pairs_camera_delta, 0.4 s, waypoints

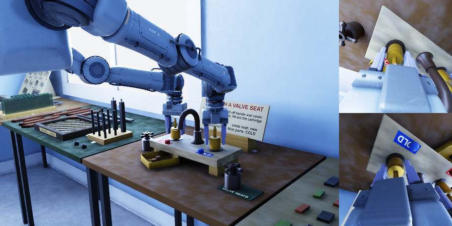R 173 106 1241, 4 97 22, -99 1 10, 52. L 26 77 1387, 4 97 23, 90 6 -42, 52. Base. Camera 496, -4 -97 -23

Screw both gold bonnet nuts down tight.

R: grip=-22 | L: position x=+0 y=+0 z=+1 rotation rx=+0.0 ry=+0.5 rz=+0.1 grip=-22 | base forward=+0 left=+0 turn_left=+0.0
